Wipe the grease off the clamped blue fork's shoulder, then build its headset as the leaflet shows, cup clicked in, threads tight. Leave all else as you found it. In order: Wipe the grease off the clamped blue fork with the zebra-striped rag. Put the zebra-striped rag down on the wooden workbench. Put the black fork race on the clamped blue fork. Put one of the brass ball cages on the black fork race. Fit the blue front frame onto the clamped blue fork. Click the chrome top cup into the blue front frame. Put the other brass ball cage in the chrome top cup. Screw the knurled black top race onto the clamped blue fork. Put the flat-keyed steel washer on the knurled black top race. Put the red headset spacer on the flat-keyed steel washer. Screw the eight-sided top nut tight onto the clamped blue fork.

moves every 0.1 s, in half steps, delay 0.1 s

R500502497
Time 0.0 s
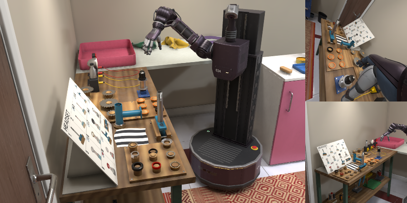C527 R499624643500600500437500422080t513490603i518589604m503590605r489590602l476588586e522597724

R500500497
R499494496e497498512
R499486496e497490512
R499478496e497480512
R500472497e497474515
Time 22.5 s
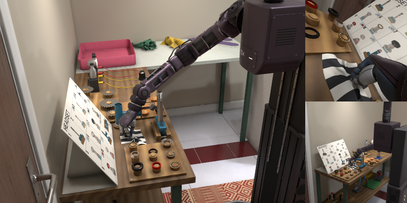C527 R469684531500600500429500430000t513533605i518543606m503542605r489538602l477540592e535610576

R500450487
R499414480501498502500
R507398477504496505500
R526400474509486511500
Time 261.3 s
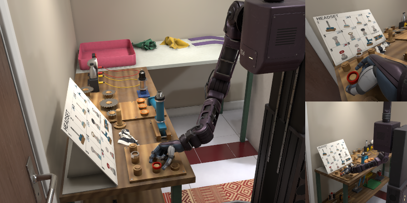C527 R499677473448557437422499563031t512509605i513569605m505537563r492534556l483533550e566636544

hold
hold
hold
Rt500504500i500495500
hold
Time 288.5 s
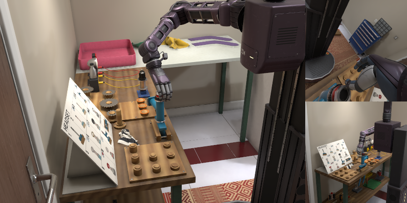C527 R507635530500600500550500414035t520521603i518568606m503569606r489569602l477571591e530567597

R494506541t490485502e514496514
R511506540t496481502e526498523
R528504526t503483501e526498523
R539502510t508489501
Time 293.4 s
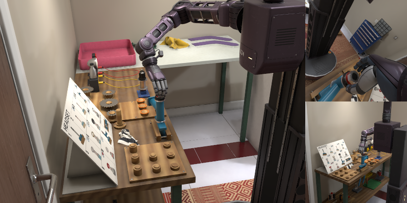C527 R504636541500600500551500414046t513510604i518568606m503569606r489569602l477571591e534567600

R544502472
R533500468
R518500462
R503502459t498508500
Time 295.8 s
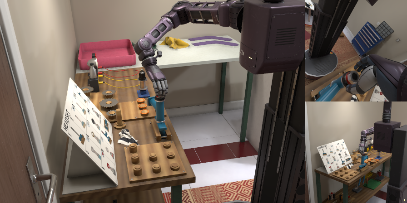C527 R504636541500600500557500418046t512510605i518568606m503569606r489569602l477571591e533567599

R502502499500462500500
R500502497500462500500
R502502496500462500500e477492477
R503500498500464500500e476484476
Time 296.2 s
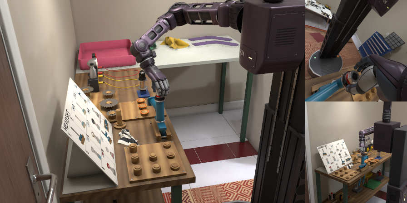C527 R504636541500600500575500434046t512510605i518568606m503569606r489569602l477571591e529568596

R502500499500470500500
R502502499501478502500e486484486
R502502499
hold
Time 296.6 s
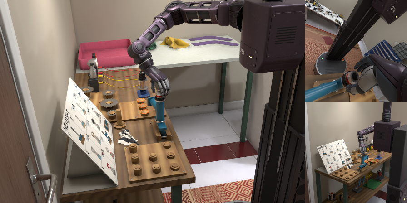C527 R504636541500600500586500449046t512510605i518568606m503569606r489569602l477571591e525566592

R502500499502500499500
Rt500505500i500495500m500495500r500495500l500494500
hold
Ri500495500m500495500r500495500l500494500
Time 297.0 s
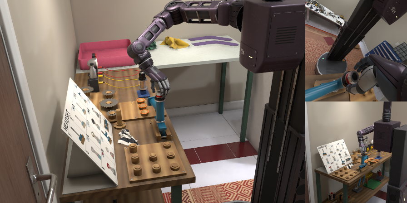C527 R504636541500600500586500450044t513511605i518568606m503568606r490568602l477570592e524565591

Rt500504500i500494500m500494500r500495500l500494500
Rt500505500i500494500m500494500r500495500l500494500
Ri500494500m500494500r500495500l500495500
Rt500505500i500498500m500494500r500495500l500495500
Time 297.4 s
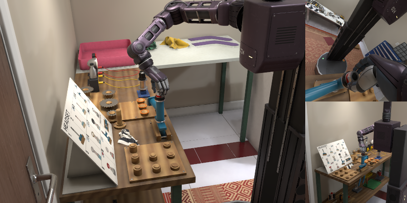C527 R504636541500600500586500450030t513517605i518560606m503560606r490561602l477560592e524565591

Rt500500499m500497500r500495500l500495500
Rt501514497i499491498m501496499r500494500l500495500
Rt502526492i499484496m501494497l500497500
Rt502526492m501493497r500497500
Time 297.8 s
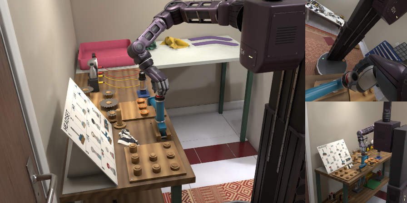C527 R504636541500600500586500450028t513518605i518559606m503558606r490555602l477555592e524565591

Rt502526491i499484495m500491496r500497500l500499500
Rt502526491i499483495l500499500
hold
Rt502527491m501490497
Rt503528490i499482494
R502502496500506500500
R502502496500520500500t503529489
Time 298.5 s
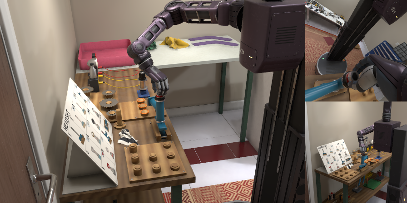C527 R504636541500600500586500449025t513520605i517558606m503558606r490551602l477553592e524565591

R502502496498532501500t503532487i499480493m500489496
R502502496498538501500t504535485i499479493m500488496
R500500497500538500500
R499500496500538500500t508535485m501487495
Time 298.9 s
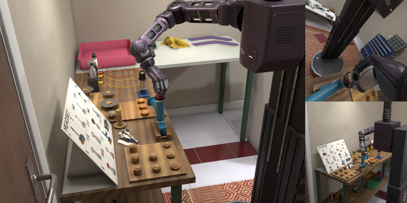C527 R504636542500600500575500434025t509520604i518557606m503559606r490551602l477553592e527565594

R498502494500534500500t510535485
R498502494500526500500
R498502494500518500500
R498502494500514500500t512535485
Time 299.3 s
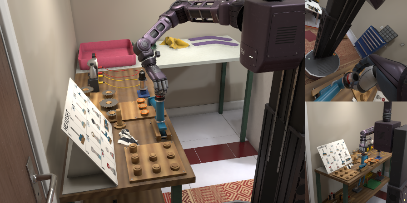C527 R504636541501600500561500421025t508520604i518557606m504559606r490551602l477553592e531566598

R498502494500514500500
R498502494498514501500
R498502494498516501500t513535484
R498502497501514502500
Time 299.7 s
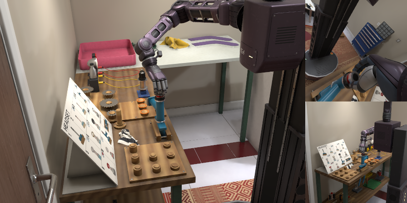C527 R504636541500600500555500416025t509520604i518557606m504559606r490551602l477553592e532566599

R496500495501514502500
R498500494500514500500
R499502496500516500500e505492506
R498502497500516500500
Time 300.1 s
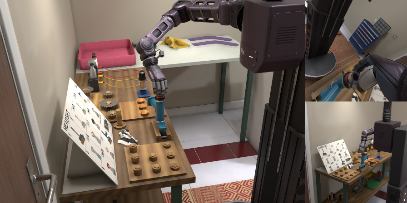C527 R504636541500600500548500412025t511520604i518557606m504559606r490551602l477553592e534565600

R496500495500516500500
R496500495500514500500
R496502495500514500500
R496502495501516502500
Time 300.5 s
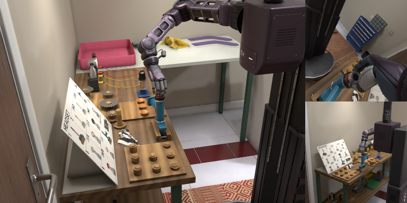C527 R504636541501600500541500409025t511520604i518557606m504559606r490551602l477553592e534565601

R496500495501516502500
R500502497500498500500t511535485m499486495
hold
Rt512535484r500495498
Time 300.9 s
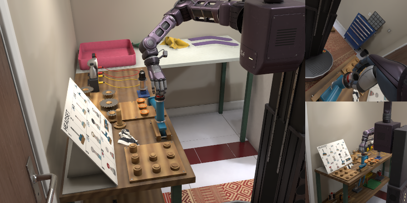C527 R504636541501600500539500408025t512520604i518557606m503559606r489551602l477553592e535565602

hold
Rt510535484m501487495r500497499
Rt508531488i499483495m501489496r501499500
R498502497t503514497i500493498m500495499
Rt500499500i500501500m500501500r500501500l500501500
Rt500497500i500503500m500503500r499503500l500503500
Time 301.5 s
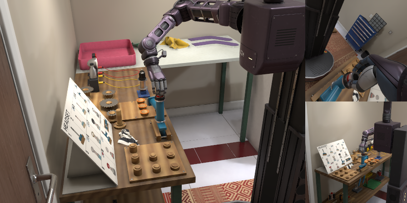C527 R504636541501600500540500408026t514520605i518557606m503559606r490550602l477553592e535565602

Rt500496500i499505500m500505500r499505500l500505500
Rt500488499i499512499m500513499r500514500l500513500
Rt500491499i499511499m500508499l500512500
Rt500495500i500506500r501512500l501509500
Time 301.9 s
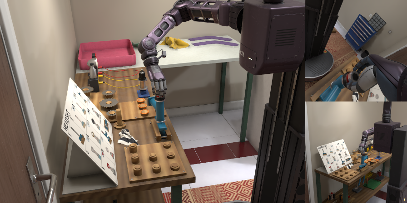C527 R504636541501600500539500408034t513516605i518561606m503563606r489553602l477557592e535565602

R503500498t499500500m501499500r500508500l500506500
R503482500500502500500l500504500
R500460503499506498500t500498500i500503500m501503500r500506500l500506500
R499456511498514494500t500489500i500511500m500512500r500513500l500510498
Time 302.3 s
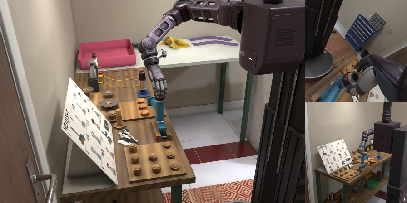C527 R504636541501600500539500408048t513509604i518569606m503569605r489569602l477570592e535564602

R496468521496526488500m500511500r500511500
R494480528496532485500l500505498
R491484530495536484500l500503499
R492484532495538484500
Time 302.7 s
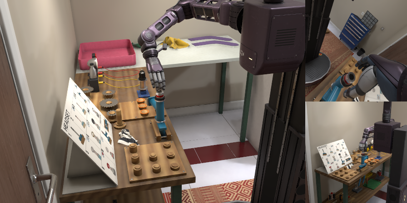C527 R503628545507600497525496403068t513499604i518580606m503580605r489580602l477579590e540563605

R494486531495538484500
R494486531495536484500
R494486531495536484500
R494484531496536483500
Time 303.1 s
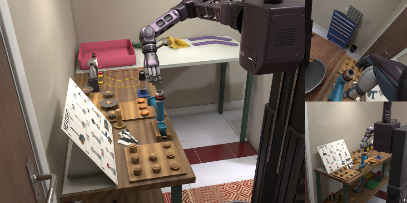C527 R502625551516598491500491400070t513498604i518580606m503580605r489581602l477581589e545563609

R494484531496538483500
R494484531495536484500
R494486531495536484500
R493486533495536484500
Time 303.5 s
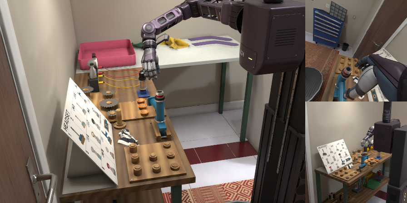C527 R501622556524596484477489403070t513498604i518580606m503580605r489581602l477581589e551563612

R492486532495538484500
R494486531495538484500
R494486531495538484500
R494484531495536484500
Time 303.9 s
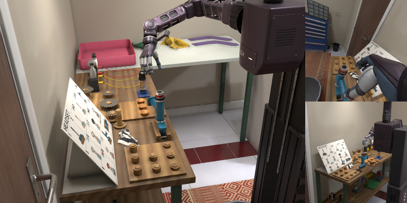C527 R499619563529592473451490414070t513498604i518580606m503580605r489581602l477581589e556563614

R495484532495536484500
R495486532495536484500
R495486532495536484500
R495486529496536485500
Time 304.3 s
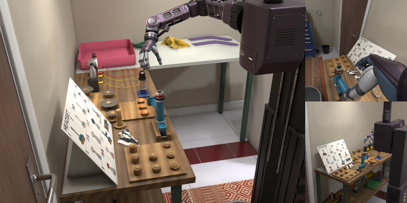C527 R498615569531587462430494428070t513498604i518580606m503580605r489581602l477581589e562563616

R496486527496534485500
R496490521497528487500
R497492518497520490500
R497496510499512496500
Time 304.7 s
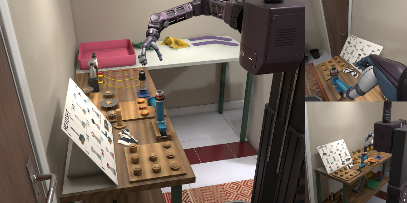C527 R497612574530583453416499446070t513498604i518580606m503580605r489581602l477581589e566563617

hold
hold
hold
hold
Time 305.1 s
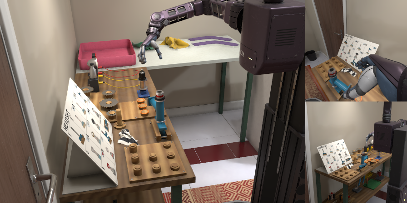C527 R497612576529582451413501451070t513498604i518580606m503580605r489581602l477581589e567563617

hold
hold
hold
hold
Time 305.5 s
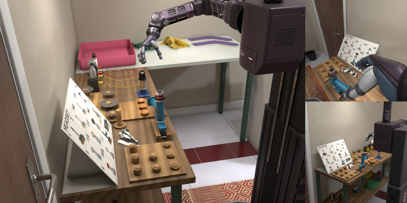C527 R497612576529582451413501450070t513498604i518580606m503580605r489581602l477581589e567563617

hold
hold
hold
hold
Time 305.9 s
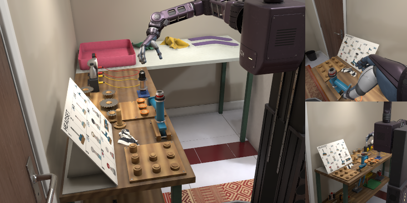C527 R497612576529582451413501450070t513498604i518580606m503580605r489581602l477581589e567563617

done
